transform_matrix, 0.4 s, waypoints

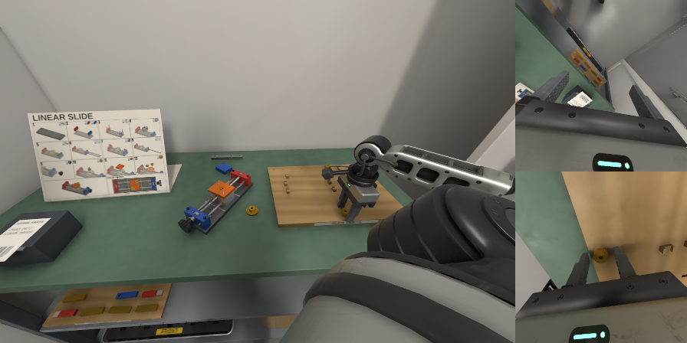R 180 -498 39, 0 -1 -100, 77 -64 0, 45. L 420 262 301, 0 0 -100, 0 100 0, 110. Base. Head -43 36. Camera 104 -60 443, 59 -55 -59, -68 -73 0
right matrix: 0.636 0.772 0.000 0.180 0.772 -0.636 -0.005 -0.498 -0.004 0.003 -1.000 0.039; gripper: 0.045
left matrix: -1.000 -0.001 0.000 0.420 -0.001 1.000 0.000 0.262 0.000 0.000 -1.000 0.301; gripper: 0.110
base: 0.000 0.000 0.000
head: -0.749 0.628

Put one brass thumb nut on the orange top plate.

right matrix: 0.635 0.772 0.001 0.180 0.772 -0.635 -0.005 -0.498 -0.003 0.004 -1.000 0.038; gripper: 0.000
